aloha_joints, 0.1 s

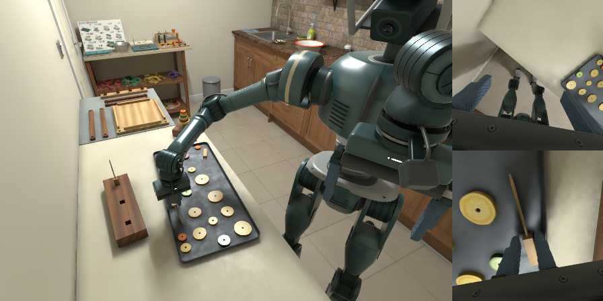R joints 28 60 -37 89 -122 90 -49, 417 -453 26, -7 -13 -99, 91 -42 -1, 23. L joints 122 21 -100 80 -61 97 -122, 474 81 403, 0 0 -100, 0 -100 0, 110. Torso joints 494. Base. Camera 807 68 690, -65 -49 -57, -60 80 0
[2.134, 0.372, -1.748, 1.399, -1.062, 1.697, -2.128, 1.00, 0.483, 1.054, -0.645, 1.549, -2.126, 1.568, -0.849, 0.21, 0.494, 0.000, 0.000, 0.000]

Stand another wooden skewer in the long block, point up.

[2.134, 0.372, -1.749, 1.399, -1.062, 1.697, -2.128, 1.00, 0.476, 1.046, -0.651, 1.537, -2.136, 1.550, -0.851, 0.21, 0.494, 0.000, 0.000, 0.000]
